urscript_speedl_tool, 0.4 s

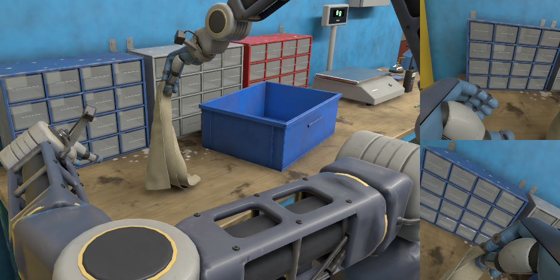R -101 213 855, -42 91 -8, -48 -15 87, 0, tips 13 38 105, 23 42 105, 4 41 107, -11 38 102. L -240 304 668, 44 56 70, 83 5 -56, 34, tips 12 -16 105, 18 -62 105, 3 -63 105, -10 -63 102. Camera 1393, 0 38 93, 100 0 0

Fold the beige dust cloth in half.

speedl(in_tool([0.025, 0.047, -0.139, 0.09, -0.63, -0.22]), a=5) # right
rq_move(255) # right
set_thumb([0.000, 0.000, 0.000]) # right
set_index([0.000, 0.000, 0.000]) # right
set_middle([0.000, 0.000, 0.000]) # right
set_ring([0.000, 0.000, 0.000]) # right
speedl(in_tool([-0.038, 0.034, 0.013, 0.02, 0.36, -0.07]), a=5) # left
rq_move(148) # left
set_thumb([0.000, 0.000, 0.000]) # left
set_index([0.000, 0.000, 0.000]) # left
set_middle([0.000, 0.000, 0.000]) # left
set_ring([0.000, 0.000, 0.000]) # left
